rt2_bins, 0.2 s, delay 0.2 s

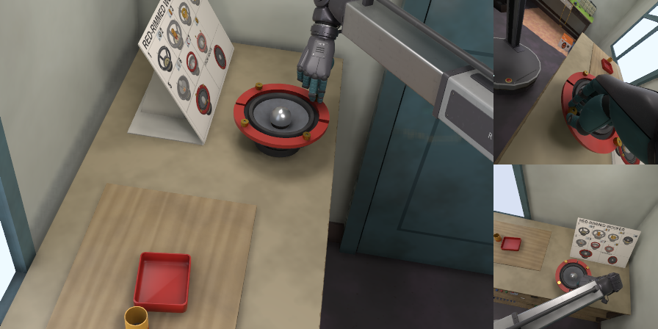R 610 -406 115, -1 0 -100, -11 99 0, 11, tips 16 34 121, 24 59 122, 6 60 121, -8 29 65, -17 31 57. Base. Camera 366 819 1059, 23 -68 -70, -92 -37 7

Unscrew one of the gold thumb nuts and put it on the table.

0 128 128 128 128 128 129 199 128 125 127 128 131 128 128 132 128 128 128 128 128 128 128 128 128 128
